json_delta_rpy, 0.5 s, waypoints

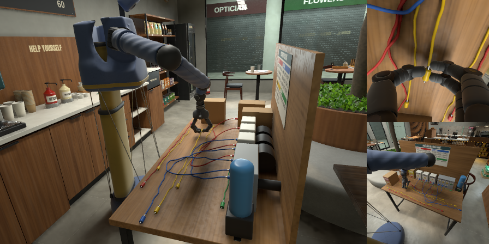R 588 -282 36, 2 6 -100, -99 15 -1, 7, tips 0 -16 157, 15 14 159, -15 13 161. Base. Camera 543 -1743 637, -5 94 -34, 100 4 -5

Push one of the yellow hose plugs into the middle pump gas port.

{"arm": {"position": {"x": 5.7, "y": -11.9, "z": 45.3}, "rotation": {"roll": 0.2, "pitch": -0.1, "yaw": -4.3}, "grip": 0.00, "thumb": {"thumb_x": 0.0, "thumb_y": 18.6, "thumb_z": -11.1}, "index": {"index_x": 0.0, "index_y": -14.9, "index_z": -8.0}, "middle": {"middle_x": 0.0, "middle_y": -19.0, "middle_z": -10.8}}}
